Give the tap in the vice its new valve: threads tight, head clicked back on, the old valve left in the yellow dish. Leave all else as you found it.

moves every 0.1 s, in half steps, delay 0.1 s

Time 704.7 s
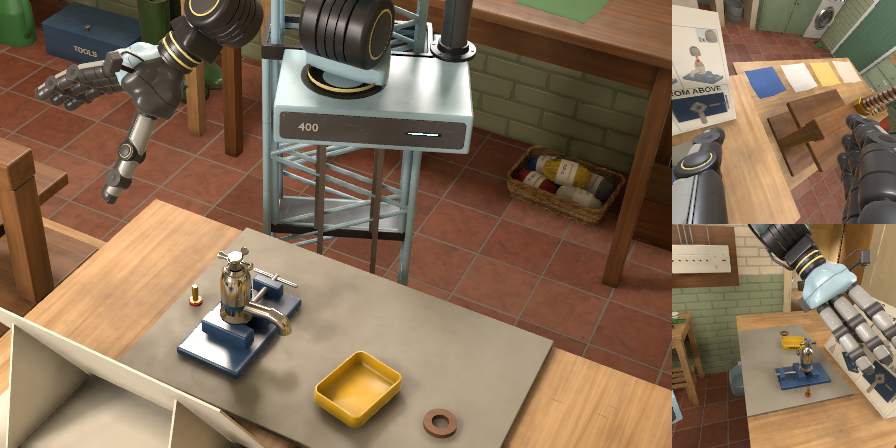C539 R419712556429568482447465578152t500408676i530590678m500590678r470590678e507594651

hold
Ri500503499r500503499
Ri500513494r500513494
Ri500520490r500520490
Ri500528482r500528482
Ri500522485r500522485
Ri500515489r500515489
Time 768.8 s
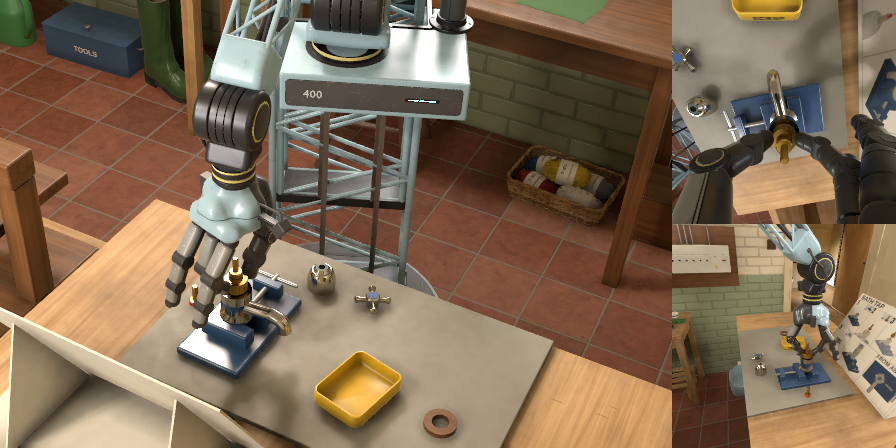C539 R474755534500600500447500415027t500474675i530596676m500524677r470595676e500615622

R500500500500398500500
R500500500500398500500
R500500500500398500500
R500500500500398500500
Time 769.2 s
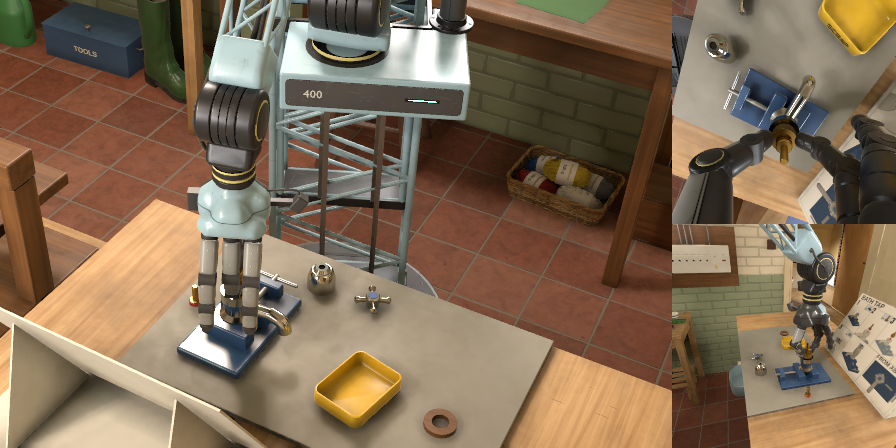C539 R474754534500600500506500400027t500474675i530596676m500524677r470595676e495615624

R501500498502398501500
R501500498500400500500
R501500498500400500500
R501500498500400500500
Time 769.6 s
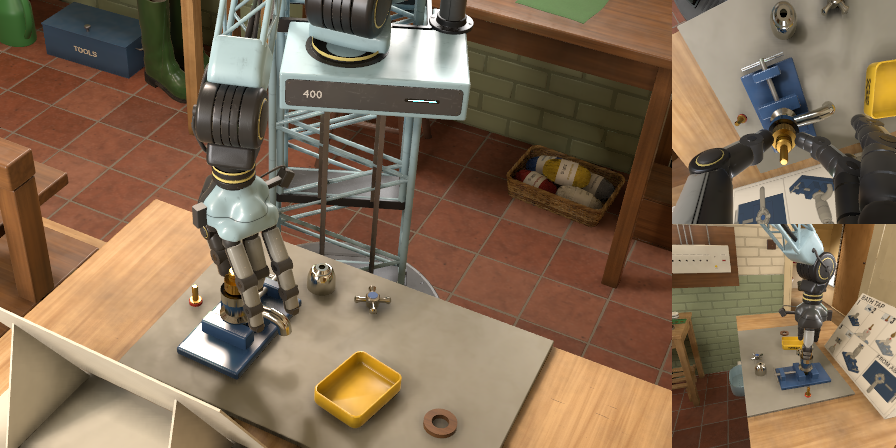C539 R474754534500600500570500428027t500474675i530596676m500524677r470595676e488615625

R501500498500398500500
R503500499500398500500
R503500499500398500500
R503500499500398500500
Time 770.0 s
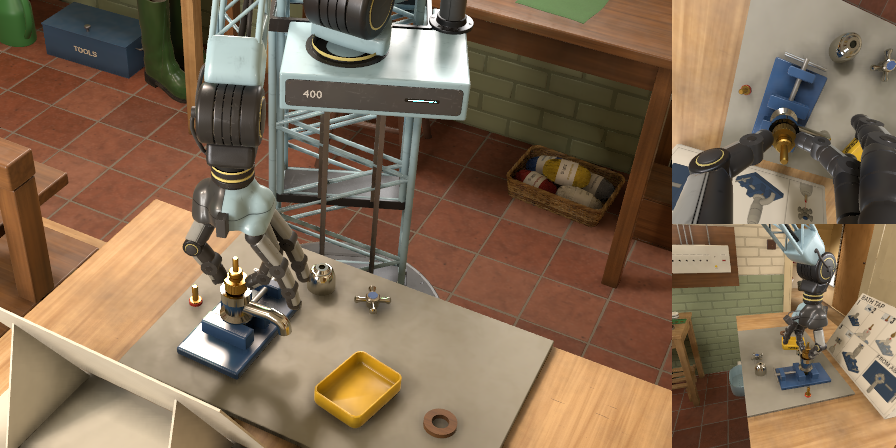C539 R474754534500600500600500491027t500474675i530596676m500524677r470595676e481616627

R503500499500398500500
R503502499500398500500
R503502499500398500500
R503500499500400500500
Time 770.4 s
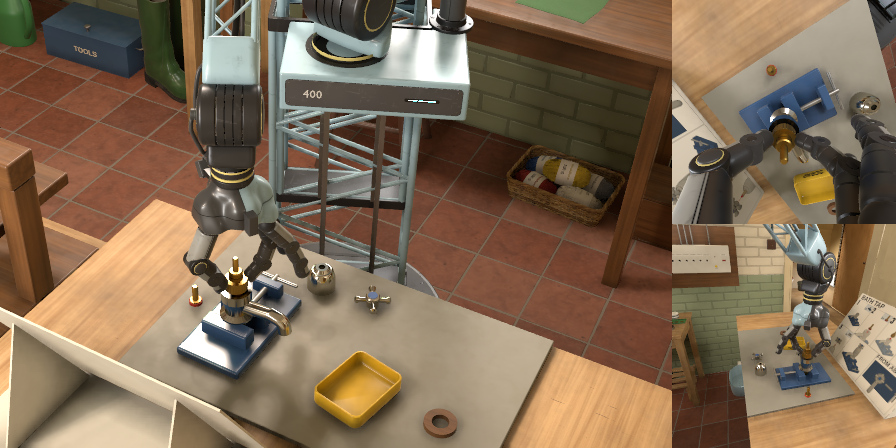C539 R474754534500600500581500558027t500474675i530596676m500524677r470595676e472618629

R504502500500408500500
R504502500500420500500
R504502500500444500500
R504502500500472500500
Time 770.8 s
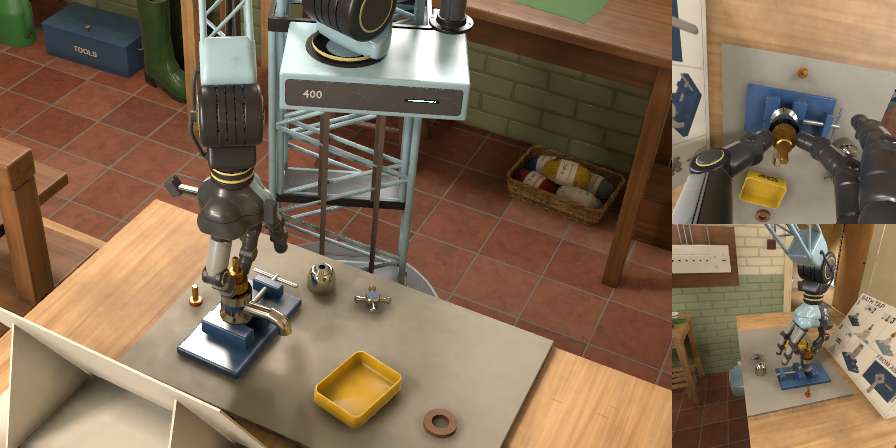C539 R474754534500600500530500595027t500474675i530596676m500524677r470595676e465621630

hold
hold
R504502500500504500500t500523491i500499500m500464483
Rt500508498i500499500m500487496
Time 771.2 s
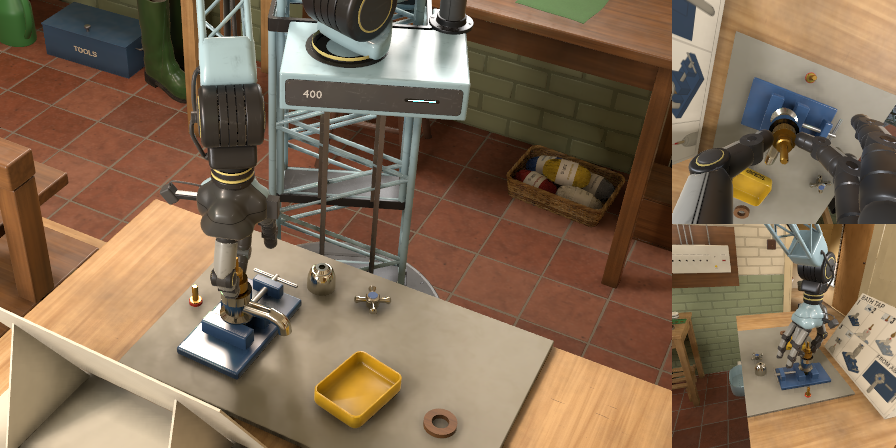C539 R474754534500600500517500599027t500474675i530596676m500524677r470595676e463621630

R504502500500504500500t500499500i500501500m500500501
R504502500498506499500i500501500
R504502502500526500500t500499500m500500499
R502502501500550500500m500500499
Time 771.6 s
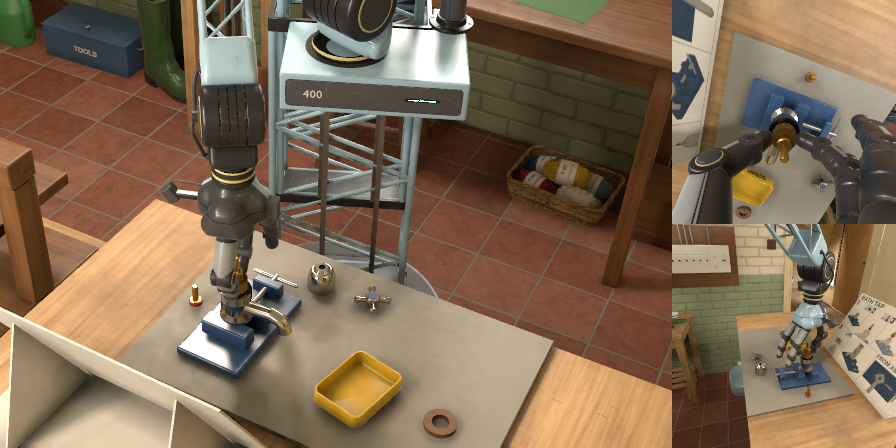C539 R474754534500600500519500598031t500472675i530596676m500526678r470595676e464621630

R500500500500576500500t500498499m500502499
R499500502500592500500t500494500i500509495m500506500r500510495
R499498502500600500500t500493500i500516491m500507500r500517491
R500500500500602500500t500494501i500520487m500505501r500520488
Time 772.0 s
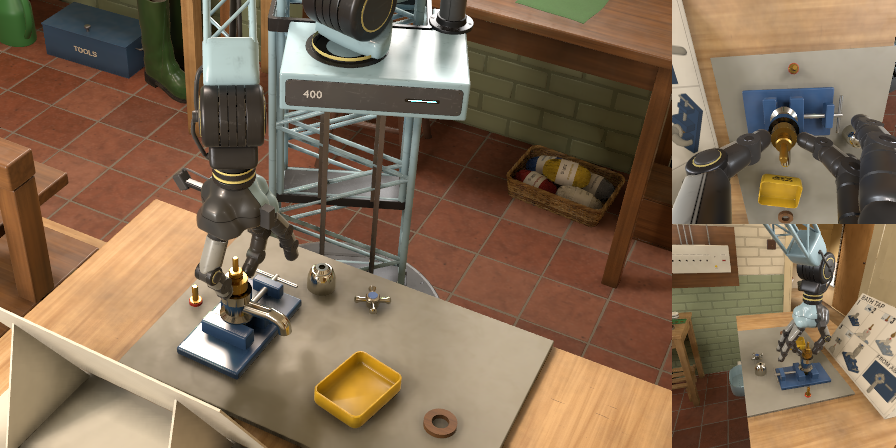C539 R474754534500600500568500573038t500469675i530600674m500529677r470599674e472618629

R498500499500602500500t500497501i500518487r500516489
R500500500500602500500i500512490r500513490
R500500500500602500500i500509493r500510492
R500500500500602500500
